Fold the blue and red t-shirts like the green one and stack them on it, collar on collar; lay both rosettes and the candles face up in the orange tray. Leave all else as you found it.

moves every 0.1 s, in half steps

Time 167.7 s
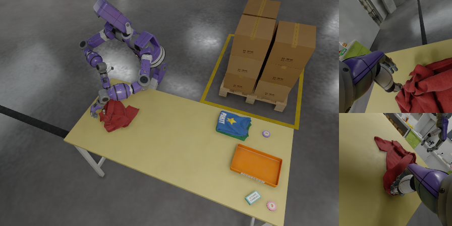C555 R349854566500600500523500403000t518541626i523552626m507547625r488547622e296798648 L350830487507600501598493516041t515481624i521425625m504425626r488425622e435788521

R507430474496504500500e494466472 L572478498500494508500
R508414468496506500500 L582472499497494510500t500503500i500498500m500498500r500497500
R508410466496506498500 L584470501497494510500
R506410466494506498500 L578470503499494510500t501502500i500498500m500498500r500498500
R504412468492506500500 L574472502499494512500
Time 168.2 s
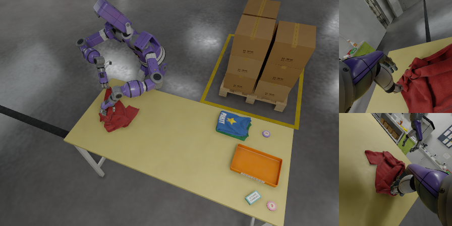C555 R351832557501600495518495402000t518541626i523552626m507547625r488547622e295789640 L370823487498600499598502522047t515484624i521422625m504422626r488421622e459785523

R504412468492506500500e500456470 L568474504499496512500t500502500i500498500m500498500r500498500
R504410468492506500500e502452470 L562472508497496512500
R502412466492508500500e502454472 L556474509497496514500t500502500i500498500m500498500r500498500
R500412464490508497500 L553472511497496514500
R500414464488508497500 L551474511497498514500t500502500i500498500m500498500r500498500
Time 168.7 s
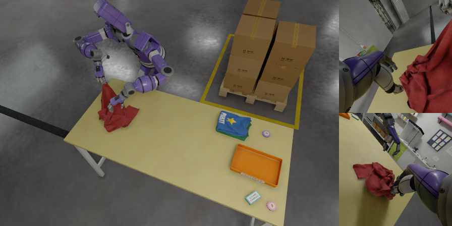C555 R351809548502599487512487402000t518541626i523552626m507547626r488547622e295778633 L385816489486599496596515525052t515487624i521420625m504419626r488419622e478778531

R500414464488508499500 L549472511497498516500i500498500
R500414462486510499500 L547474511497498516500t500502500i500498500m500498500r500498500
R500414462484510499500 L545474513497498518500
R500414462484510499500e511458477 L543474513497498518500t500502500i500498500m500498500r500498500
R498414464484510499500e511454481 L543476513495498518500
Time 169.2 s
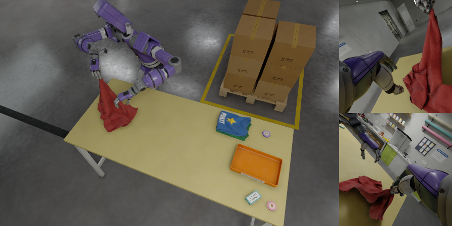C555 R351786538501597474503474403000t518541626i523552626m508547626r488547622e298768626 L397808492471595492592530526057t515489624i521417625m504417626r487416622e493766541

R498416468482510499500 L537478514495498518500t500502500
R496414470482510501500 L533476516495498516500
R498412472482508501500 L529478516497498516500i500499500m500499500r500499500
R496408474482508501500 L525478517497498516500
R495412480484508501500 L517482519497500516500
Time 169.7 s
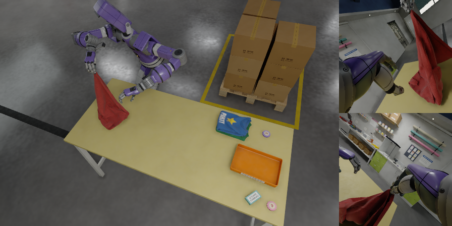C555 R350763530498592460496460409000t518541626i523552626m508547626r488547622e302758622 L404802496457589487585545526060t515491624i521416625m504416626r487415622e501758552

R495408484484508501500e512454493 L513482521495502516500
R495408486484508501500 L509482521495500514500
R495408488484508501500 L509484521497500514500
R497410488484506501500 L509486521497500514500e518524527
R497408488484506503500 L509484519495500512500e516526527
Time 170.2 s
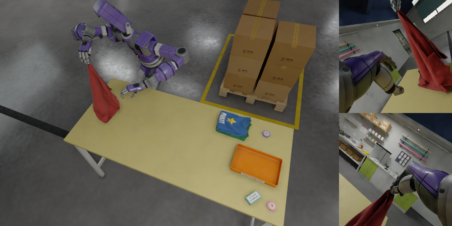C555 R349738526494585448491447415000t517542626i523552626m508547626r488547622e306747619 L406797501446582483579557524060t515491624i521416625m504416626r487415622e507761560

R497406490484506503500 L509484519495500512500e516524527
R496410492486506501500 L509486519497502512500e515526525
R496404492484506501500 L509486517497502514500e513528525
R497412490486506503500i496480490 L507490516497500512500e511528525
R498408494484506503500 L507488516497500512500e511530525
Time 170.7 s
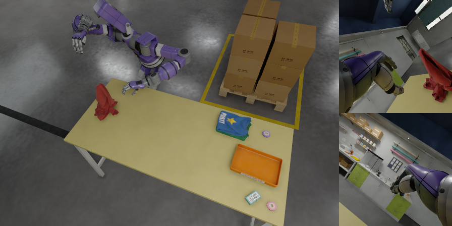C555 R347714523490578438488437423000t516547624i523550626m507546625r488547622e312736618 L408794506437575481572566522060t515491624i521416625m504416626r487415622e510768567

R500406496484506503500 L507488516497500512500e511528525
R498418498486506503500t499496500i498500500m497505500r500504500 L507490514497500510500e507528520
R498440498490504501500 L503496510498500506500e505528516
R498460500492502502500t500496500i499499500 L502496506498500504500e502520508
R500482500t501502498i500496498m499503501 Le502508506
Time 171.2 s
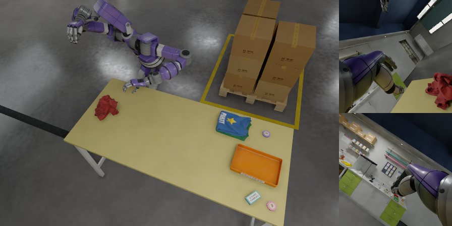C555 R347696522486571431486429430000t515545624i522552626m504547624r488551622e319727618 L409791509432571479568571520060t515491624i521416625m504416626r487415622e512775572

Rt502503498i500495498
Rt501500499i500498499m499504502
Rt501499500i499500500
Rt501500499i500501500m499504502
Ri500501500
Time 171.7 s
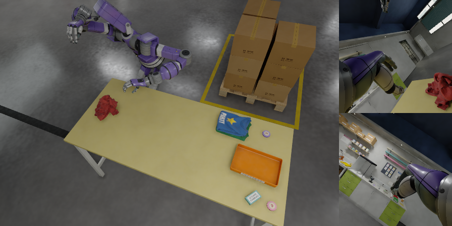C555 R347696522486571431486429431000t513542623i522550625m503551625r488551622e319727618 L409792509432571479568571520060t515491624i521416625m504416626r487415622e512775572

Rt502503499i501500500
Rt502503499
Rm500499500
Ri500501500
hold
hold
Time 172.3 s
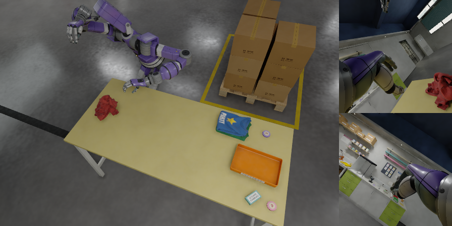C555 R347697522486571431486429431000t513542623i522549625m503550625r488551622e319727618 L409792509432571479568571520060t515491624i521416625m504416626r487415622e512775572

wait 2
Ri501502501 L498500502500502498500
Rm501499500 L494500508500508494500
L485498515501514490500
Rt501502499i500501500 L477500523501518484500
Rt501502499m500499499 L472504528501524478500
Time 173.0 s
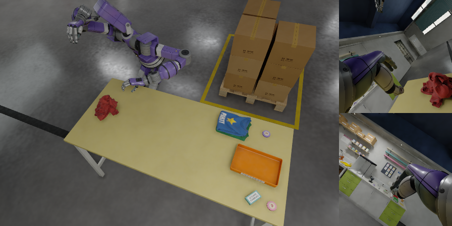C555 R347697522486571431486429431000t514543623i523550626m504550626r488551622e319727618 L407792512436575485574566514060t515491624i521416625m504416626r487415622e511771568

L468508534502528472500e481476455
Rm500499499 L468512536504530466500
L468518536504528460500
L472524532505524456500
L474526527503520454500
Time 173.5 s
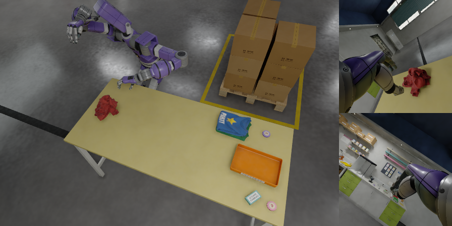C555 R347697522486571431486429431000t514542623i523549625m504550625r488551622e319727618 L400796522462592501592538495060t515491624i521416625m504416626r487415622e503765554

Re500500500 L477528517501512452500e450494433
L478526507499502454500e446504437
L478522495496492460500
L477516485494482466500
Rt501502499e500500500 L477514477494474472500e445540453
